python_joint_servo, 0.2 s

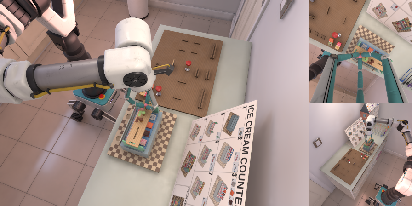R joints 119 49 -108 79 -75 92 -66, 603 -272 1024, 2 1 -100, 8 -100 -1, 8, tips 0 -10 199, 8 5 199, -11 5 199. Torso joints 296. Base. Camera 776 -541 1615, -22 43 -88, 92 40 -4
arm.servo_j([2.078, 0.849, -1.894, 1.387, -1.301, 1.607, -1.148])
arm.gripper.move(0.008)
arm.move_thumb(0.000, -0.010, 0.199)
arm.move_index(0.008, 0.005, 0.199)
arm.move_middle(-0.011, 0.005, 0.199)
torso.move(0.296)
base.move(0.000, 0.000, 0.000)

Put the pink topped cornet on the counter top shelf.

arm.servo_j([2.075, 0.853, -1.893, 1.390, -1.303, 1.605, -1.158])
arm.gripper.move(0.000)
arm.move_thumb(0.000, -0.005, 0.197)
arm.move_index(0.001, -0.001, 0.196)
arm.move_middle(-0.003, 0.000, 0.196)
